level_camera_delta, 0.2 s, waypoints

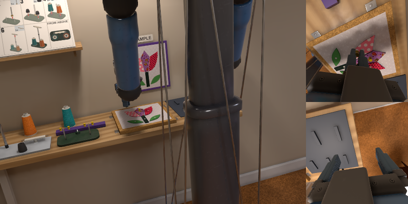R 338 473 1612, 0 100 0, 96 0 26, 94. L -195 524 1420, -1 100 0, 32 1 95, 10. Base. Camera 614, -4 35 94, 99 10 0

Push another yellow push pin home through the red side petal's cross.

R500500500 L546499518500500499490 B500500500
